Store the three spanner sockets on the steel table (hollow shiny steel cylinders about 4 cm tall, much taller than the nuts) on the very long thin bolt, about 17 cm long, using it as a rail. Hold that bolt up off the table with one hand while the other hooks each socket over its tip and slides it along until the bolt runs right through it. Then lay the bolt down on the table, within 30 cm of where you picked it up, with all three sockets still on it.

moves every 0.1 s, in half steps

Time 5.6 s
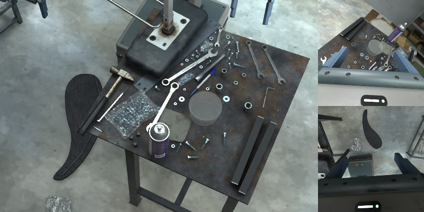C563 R401850520500600500411500545110e438829595 L584843506482553417405470501110e674780575

R499498503500500500495 L501496504500500500497
R508504497497494499500 L508498493499494503500
R519512487494486496490 L522500477498486507493
R534524475487476494500 L535504462499476515500
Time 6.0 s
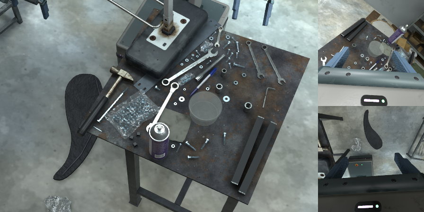C563 R402851519501600499409502541104e438829595 L586844504485552416405468498103e675782576

R548534463481468494485 L544506450502468523497
R558540454473462497500 L544510446504464528500
R563544450468462499495 L538512446506462534496
R567540450464464500500 L529512451507464538500
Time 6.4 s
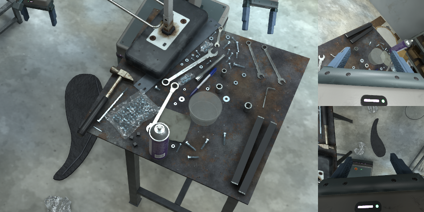C563 R410857511504599486403507523090e443832596 L592846495493552415413455480096e674788579

R568536452460466500495 L521512457508466540497
R571530455458468500500 L514512461508468540500
R574526457458468500495 L505512466507468542496
R578522462457470498500 L497510469507470542500
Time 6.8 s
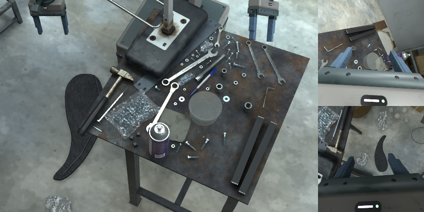C563 R421863504508594466401510504080e451839600 L594848489496555417429439464089e672799582

R583518464456468497495 L491510469507472544497
R586514467457468494500 L485508471507472544500
R587512471459468491495 L482508473509472543496
R593510475462466490500 L476508475509472543500
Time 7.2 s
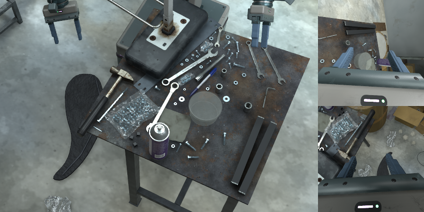C563 R435865498518584449402511484070e459845605 L592850484495558419452427451082e667811584

R594510479466464487494 L473508473509474543497
R595512481471460485500 L470506475509474543500
R596514483477456483495 L465506474509474543496
R591516487483454483500 L461508474511472543500
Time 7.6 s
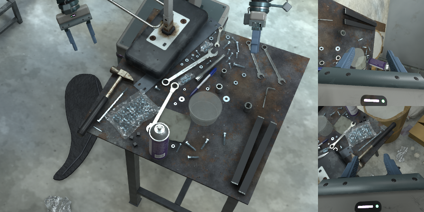C563 R449868494535574442409514462059e464847608 L588852480493561421477422442075e660823584

R585518489490452484495 L457510475512472545497
R578518491495450485500 L454510474513472542500
R572518493500450487495 L451510475515472541497
R566516495504448488500 L446512475517472541500
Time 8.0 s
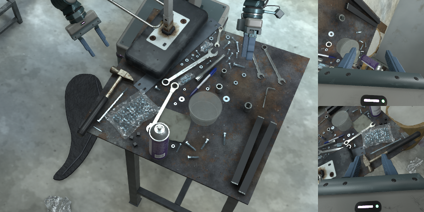C563 R462871492555569452423519440049e464845604 L581854475490565424504424435069e648834582

R561514499507448489495 L440514475517472541496
R556510503507448491500 L436516474519472540500
R553508506506448494495 L431518474521474539497
R554504508504450494500 L427520475524474538500
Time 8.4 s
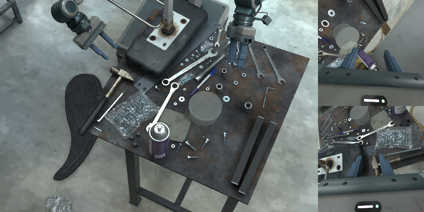C563 R471873492568567472443525422039e462837595 L571857471487570430529435430062e633844578

R557502509500450494495 L421520475526474537496
R560502508495454493500 L415522475528474537500
R560500506488462491500 L408524476530476536497
R548500504488474491500 L403526478532478535500
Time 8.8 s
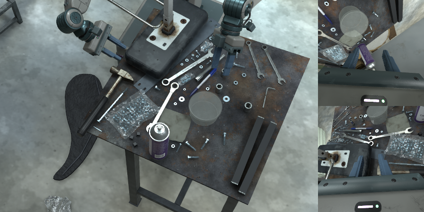C563 R480874492576564487464524410034e461828588 L559861467481577439550454426055e616851573

L397528480533478533496
L388528483537480531500
L381530483539480531497
L374530486541482530500
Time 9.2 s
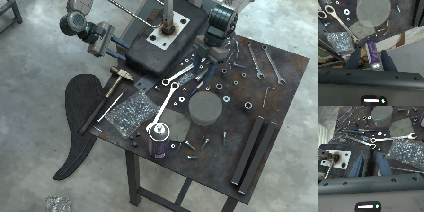C563 R482874493578562489468523408034e462827586 L542866463474584452564478426048e597853566

L368532488540484528496
L365534491542486528500
L360534495541486526497
L357536498543486525500
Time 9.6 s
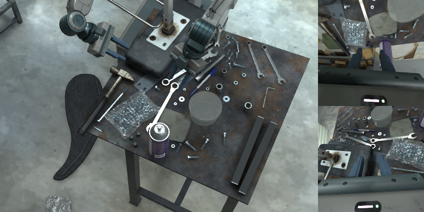C563 R482874492577562489468523408034e462827586 L521872461464588469571504430041e578851559

L353538504543486525496
L354544508545486524500
L357550511545486524497
L374556511539486520500
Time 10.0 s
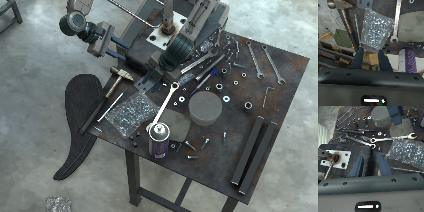C563 R482874492578562488468523408034e462827586 L499879462455588488574529439034e562844552

L404560511531488516500
L438550510521490512500
L467530508511494507500
hold
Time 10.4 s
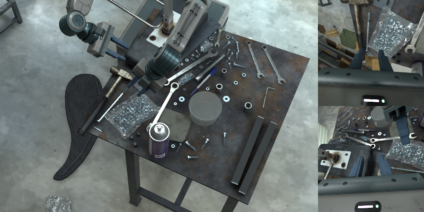C563 R482874492578562489468523408034e462827586 L489887463450587496575541447034e554839549

L497502503
hold
hold
hold
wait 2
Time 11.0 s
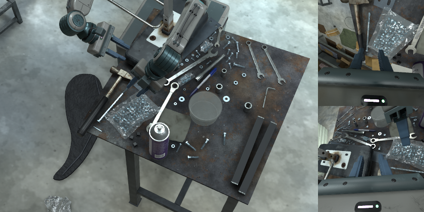C563 R482874492578562489468523408034e462827586 L488888463450586496575541447034e554839549

R500492506 L501492504
hold
hold
hold
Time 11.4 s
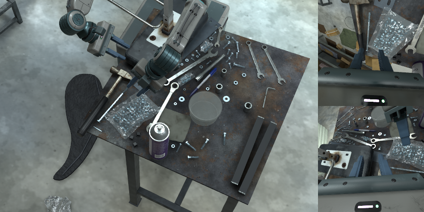C563 R482874493578562489468523408034e462827587 L489887463450586496575541447034e554839549

hold
R481482507 L485518501500500494492
R461466510 L470542498500498489500
R445452511 L448570504500500481500
R441450513 L431586510499500475500
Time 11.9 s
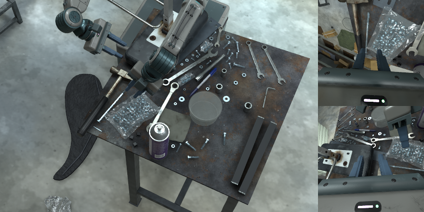C563 R478870493577562488468523408034e460828587 L485892463454588496577538448026e550836547

R455462510 L429590521496504472500
L434582528495506474500
L448566533494508479500
L463548532494508483500
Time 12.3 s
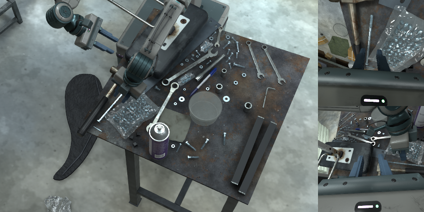C563 R472866494578562488468523408034e457828588 L475906466466594495580526445026e537824543

L478528527
hold
L498500513499500496500
L503494509499500498500
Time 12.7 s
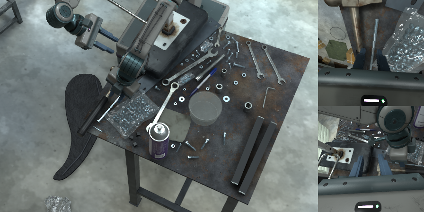C563 R473866494578562489468523408034e457828588 L471911468470595494579521443026e532815539

L505494507
hold
hold
hold
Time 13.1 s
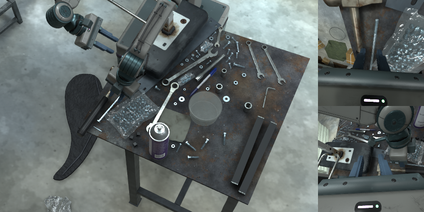C563 R472866494578562488468523408034e457828588 L471911468471595494579521443026e532815539

L509504514500500500493e511536519
L516514520e518558532
L520522525e519562536
R501496504 L519522523e515540524
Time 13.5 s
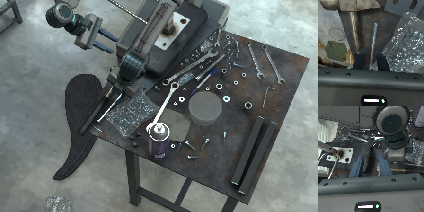C563 R472866494578562489468523408034e457828588 L473913470471595494580521443019e534822543

L514518521e508518512
L510514516498498501500e504508505
R499498503 L507508512e501502502
Le499496498
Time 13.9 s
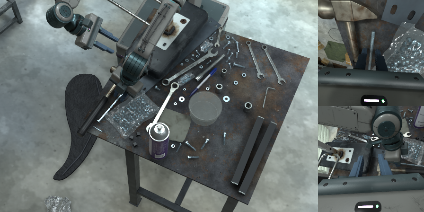C563 R472866494578562489468523408034e457828588 L474916472471595494580521443019e535826545

L503496508500500500500
L503496508500500500481
hold
hold
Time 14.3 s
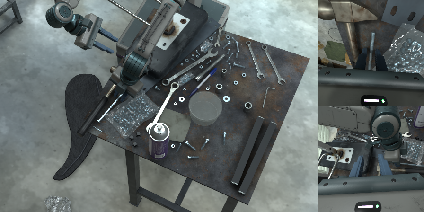C563 R472866494578562489468523408034e457827588 L474916472471595493580521444018e535826546

hold
hold
hold
hold
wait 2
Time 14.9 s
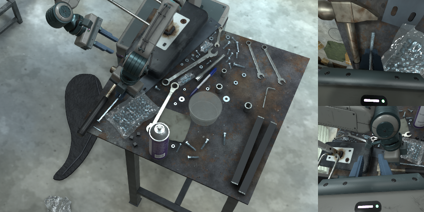C563 R472866494578562489468523408034e457827588 L474916472471595493580521444006e535826546

L497472491500502500500
L492448477497506499500
L496432459489516500500
L506432451480528499500
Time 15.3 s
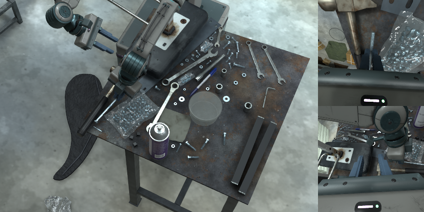C563 R472866494578562489468523408034e457827588 L473910468471595493577519440006e534823544

L519442446474536499500
L526448448471542497500
L529454449469542496500
L528460454469542496500
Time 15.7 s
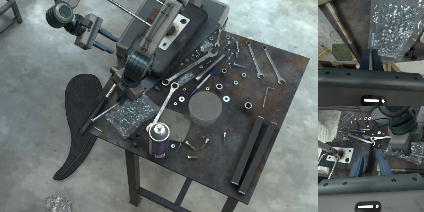C563 R472866494578562489468523408034e457827588 L477903459469594485563508423006e537824543

L529462458466542495500
L528464460466542495500
L528464465466542495500
L529466468466540495500
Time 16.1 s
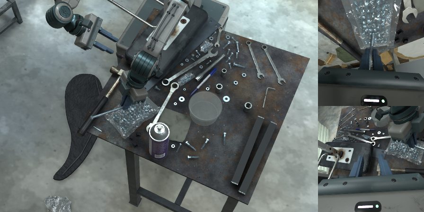C563 R472866494578562489468523408034e457827588 L481898453467591476544492410006e541828544

L530468470466540493500
L529468475466538493500
L527470480465538491500
L526470482463538492500
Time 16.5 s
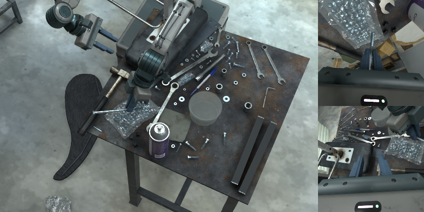C563 R472866494578562489468523408034e457827588 L485894448465587467524474406006e545833547

L526472489462538490500
L526470491462536490500
L524470496462536490500
L523472500462534490500
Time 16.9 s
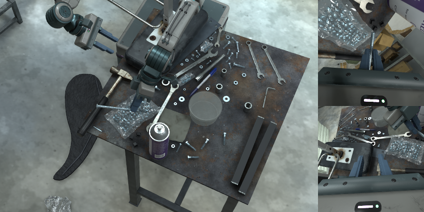C563 R472866494578562489468523408034e457827588 L489890446461582457504455411006e550839551

L521472505462534488500
L520472510462534488500
L521472516462534488500
L520472520461534486500
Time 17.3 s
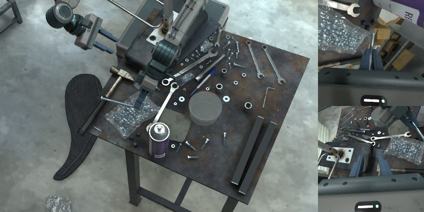C563 R472866494578562489468523408034e457827588 L492886447458575449486439422006e554845557

L520470525459532487500
L516470528459532487500
L517470534459530487500
L514470540459530487500
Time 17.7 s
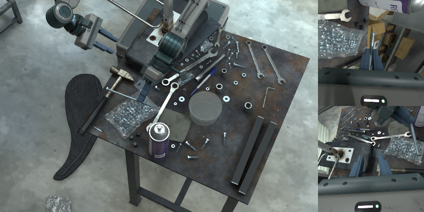C563 R472866494578562489468523408034e457827588 L495882451453566441469425441006e559851565

L514470544459528485500
L512470547457528486500
L512468551456526484500
L513468555456526484500
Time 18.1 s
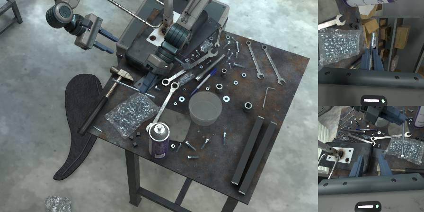C563 R472866494578562489468523408034e457827588 L497878458449556435456418465006e564857574

L515466558456524484500
L515464558456522484500
L515462560455522482500
L516460562455520482500
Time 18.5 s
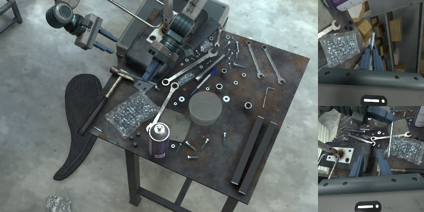C563 R472866494578562489468523408034e457827588 L499873467445545429445417490006e569861585

L518456562455518480500
L519454559453516481500
L520450556454516478500
L521448554456514478500
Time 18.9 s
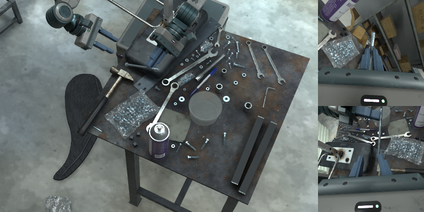C563 R472866494578562489468523408034e457827588 L502867476443533425437424515006e573864596

L521450548461512480500
L520456537466508482500
L513468525
L507480514487502494500
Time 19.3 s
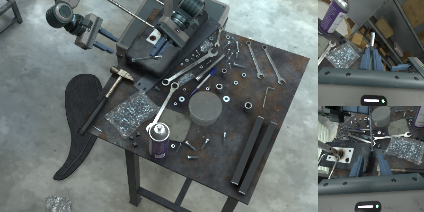C563 R472866494578562489468523408034e457827588 L505860481442525422432434530006e576866603

hold
hold
hold
hold
R520510501500500500492
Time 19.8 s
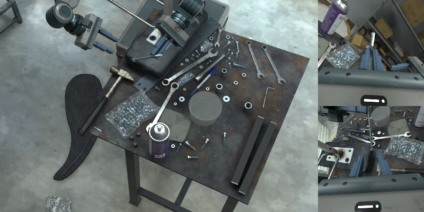C563 R472866494578562489468523408034e457827587 L505860481442524422431434531006e577866604

R540528498
R568548493
R583562489
R590566489
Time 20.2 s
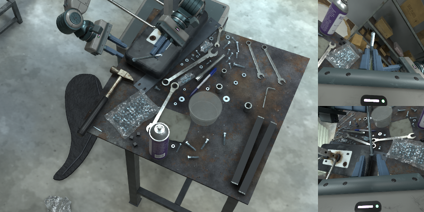C563 R482874493578562489468523408026e461827587 L505860481442524422431434531006e577866604

R583562489
R572552493
R554540496
R534524500
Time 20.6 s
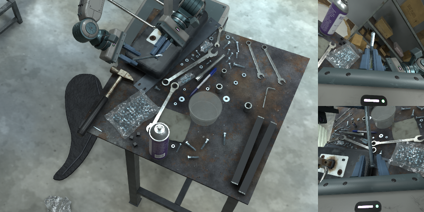C563 R493882491578562489468523408026e465824584 L505860481442524422431434531006e577866604

hold
R506502504
R501498504500500500474
hold
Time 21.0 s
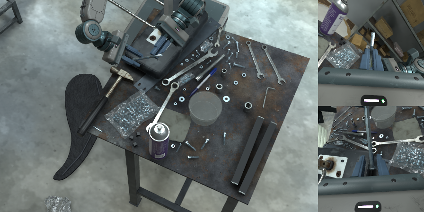C563 R494883491578562489468523408026e466823583 L505860481442524422431434531006e577866604

hold
hold
hold
hold
hold
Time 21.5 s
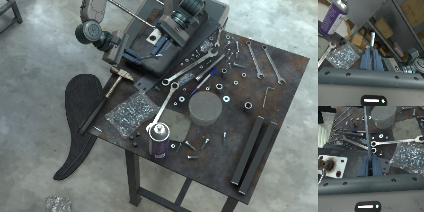C563 R494883491578562489468523408006e466822583 L505860481442524422431434531006e577866604

L499496503500502500500
hold
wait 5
R500496506
hold
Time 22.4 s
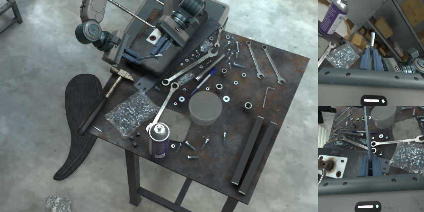C563 R494883491578562489468523408006e466822583 L505860481442524423431434531006e577866603

hold
hold
L501496502500500500520
hold
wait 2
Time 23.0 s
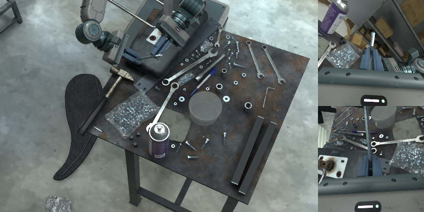C563 R494883491578562489468524408006e466823583 L505860481442525423431434531006e577866603

hold
hold
R499494504 L503498508499500498504
L519498523501500496500
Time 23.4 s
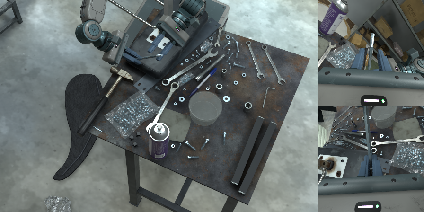C563 R494883491578562489468523408006e466823583 L506860481442525423431434531030e577866603

L540500541504502488500
L568510554509502478500
L591524557513504466504
L606542547517504458500
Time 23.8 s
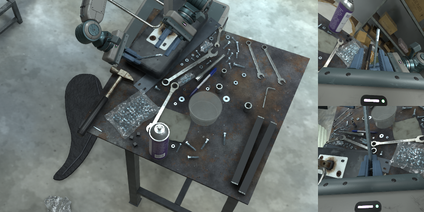C563 R494883491578562489468523408006e466823583 L512861486443531424427438530034e585866607

L615556535522502454500
L619574523523500451500
L621586516525496453505
L622592514525494453500
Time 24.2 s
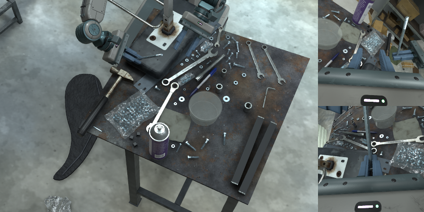C563 R494883491578562489468523408006e466823583 L532872492454554430413457525039e601864606

L626596512525492453500
L628596513526490454500
L632594512526488454504
L633590516524488455500
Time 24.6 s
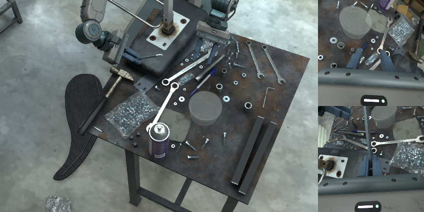C563 R494883491578562489468523408006e466823583 L551887493472572436404477516043e613861604

L631588517524488455503
L612580517520488461500
L588570513515490471500
L553546511508494482500
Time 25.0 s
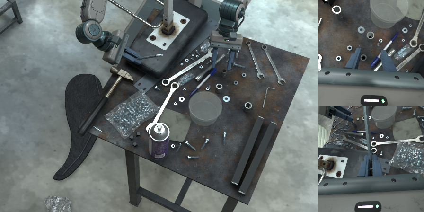C563 R494883491578562489468523408006e466823583 L569900494492583444400496508046e619858604

L526524508
L510508505
hold
hold
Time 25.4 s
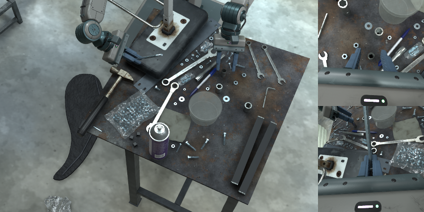C563 R494883491578562489468523408006e466823583 L573904495496584446400500507046e620858604

hold
L497512503500500500492
L497528503
L495538504
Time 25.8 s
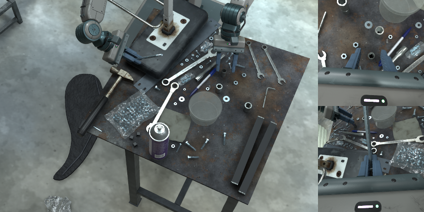C563 R494883491578562489468523408006e466823583 L573906495496584446400500507045e619858604

L497540503
L497534503500498500497
L499528503
hold
